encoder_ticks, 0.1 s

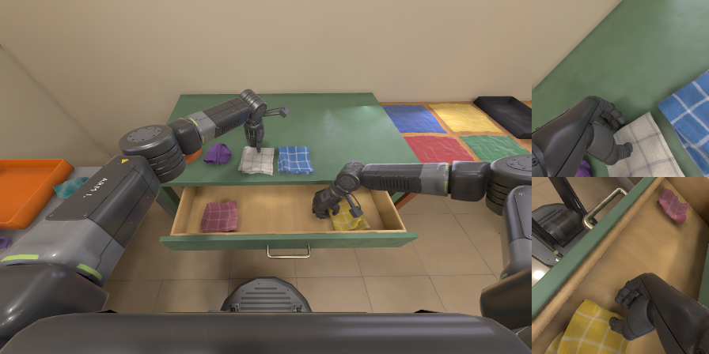R joints 79 46 -117 96 85 -47 -41, 389 -242 764, 0 -42 -91, -1 91 -42, 25, tips 15 26 125, 21 67 125, 4 67 125, -13 67 122, -27 69 109. L joints 79 3 -87 44 64 -67 46, 629 27 890, -26 0 -97, -97 -2 26, 35, tips 15 -22 125, 21 -71 126, 4 -72 125, -12 -73 121, -28 -74 109. Torso joints 333. Base. Head 0 52. Camera 76 -2 1417, 60 0 -80, 0 -100 0
2951,2576,720,3142,3020,1512,1587,25,15,26,125,21,67,125,4,67,125,-13,67,122,-27,69,109,2946,2087,1060,2549,2776,1284,2573,35,15,-22,125,21,-71,126,4,-72,125,-12,-73,121,-28,-74,109,333,0,0,2048,2048,2639

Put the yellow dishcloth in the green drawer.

2961,2562,708,3145,3021,1516,1604,24,15,27,125,21,67,125,4,66,125,-12,67,122,-28,69,110,2944,2086,1060,2546,2776,1286,2572,34,15,-22,125,21,-72,126,4,-72,125,-12,-73,121,-28,-75,109,335,0,0,2048,2047,2639
